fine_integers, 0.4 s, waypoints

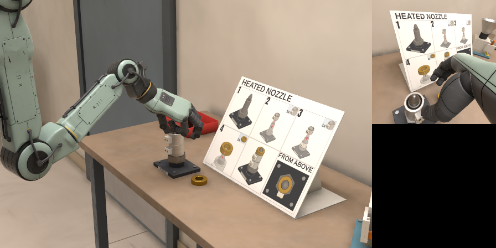R 561 -71 994, 40 20 -90, 43 -90 0, 64, tips 19 15 148, 30 98 150, 8 98 150, -13 49 78. Camera -535 -1095 1561, 69 63 -34, 67 -74 -1
56129,-7082,99392,-28872,-6563,-6767,6424,1945,1453,14840,3042,9798,14992,781,9774,14979,-1330,4862,7837

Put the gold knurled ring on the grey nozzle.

55639,-12068,95863,-28110,-11811,-3001,6453,1950,1450,14842,3036,9790,14995,777,9795,14984,-1330,4811,7932
